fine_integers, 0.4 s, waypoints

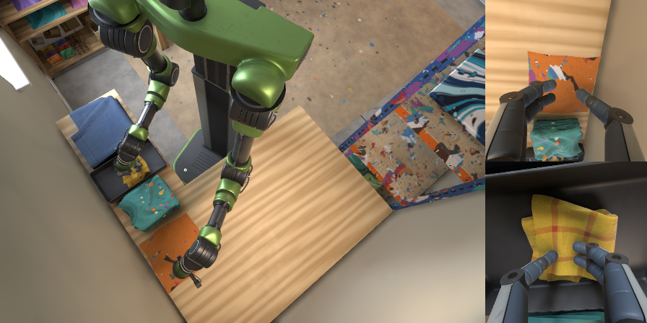R 385 -199 24, 0 0 -100, -93 37 0, 22, tips 0 -21 145, 12 18 146, -12 18 146. L 598 270 186, 9 -4 -99, 91 -40 10, 30, tips 0 24 146, 12 -23 147, -12 -23 146. Base. Camera 484 355 1399, -29 -9 -95, -52 85 7
38502,-19904,2406,-17596,25980,-49,2235,0,-2125,14487,1152,1813,14611,-1151,1827,14605,59753,26952,18644,25625,16635,838,2991,0,2395,14553,1151,-2300,14653,-1151,-2311,14645,0,0,0

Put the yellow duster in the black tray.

36638,-19219,2330,-17602,25996,-25,2331,0,-2104,14525,1152,1881,14643,-1151,1887,14635,59775,26958,18642,25619,16632,825,2960,0,2406,14551,1152,-2311,14647,-1151,-2322,14640,2,-8,-1
